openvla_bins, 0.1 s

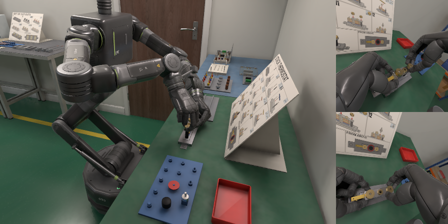R 71 48 769, 0 86 51, 54 42 -73, 13, tips 15 32 125, 23 60 126, 6 60 125, -10 40 60, -21 40 54. L 93 49 834, -55 75 -37, -78 -31 54, 5, tips 16 -32 124, 15 -61 125, 7 -44 65, -10 -42 57, -21 -41 52. Base. Camera 491, 1 -87 -50

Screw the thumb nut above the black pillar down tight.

128 127 128 128 133 131 0 127 125 129 128 129 129 128 129 129 128 128 129 128 128 129 128 128 128 128 128 128 0 128 128 128 128 128 128 128 128 128 128 128 128 128 128 128 128 128 128
